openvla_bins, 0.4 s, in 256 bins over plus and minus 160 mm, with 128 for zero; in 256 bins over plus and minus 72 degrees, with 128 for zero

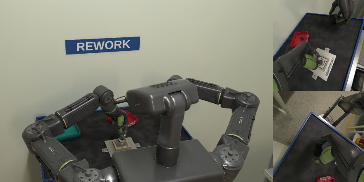R 154 160 1466, -19 52 84, 15 86 -49, 40, tips 14 17 124, 24 73 125, 7 72 125, -10 43 56, -22 42 51. L -56 188 1380, 13 98 15, -35 19 -92, 1, tips 15 -37 124, 16 -61 125, 7 -45 62, -10 -43 56, -22 -42 50. Base. Camera 867, 6 -89 -45

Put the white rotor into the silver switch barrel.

128 128 128 128 128 128 66 128 128 128 128 128 128 128 128 128 128 128 128 128 128 128 125 131 129 135 138 108 0 128 128 128 128 128 128 128 128 128 128 128 128 128 128 128 128 128 128
